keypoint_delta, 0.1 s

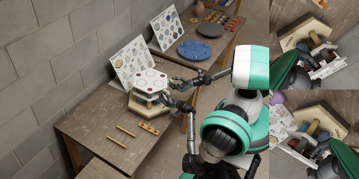R 241 1097 1248, -94 -34 6, -34 94 0, 27, tips 15 26 124, 24 68 125, 7 68 125, -10 40 62, -22 39 57. L 164 1094 1123, -57 -35 75, 19 -94 -29, 28, tips 15 -26 124, 24 -70 125, 7 -69 125, -10 -41 61, -21 -39 56. Base. Camera 1322, -1 68 73, 100 1 0

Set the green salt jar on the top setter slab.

R514500499499503500501494500t500500500i500500500m500500500r500500503l500500502 L508500489500503500501494498t500499501i500502500m500501500r500502502l500499503 B500500500
